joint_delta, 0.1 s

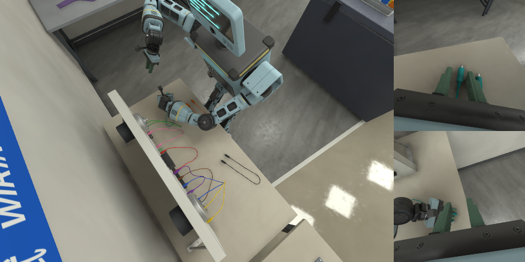R joints 146 72 -113 140 79 -81 73, 407 -302 253, 42 -5 -90, -9 -100 1, 30. L joints 78 -7 -83 64 96 -56 -64, 368 -234 15, -37 -65 -67, -87 49 0, 30. Torso joints 446. Base. Camera 625 494 1133, -22 -30 -93, -80 60 -1

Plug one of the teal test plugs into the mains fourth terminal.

R500500500499500500499500 L499499500497500499498501 B500500500
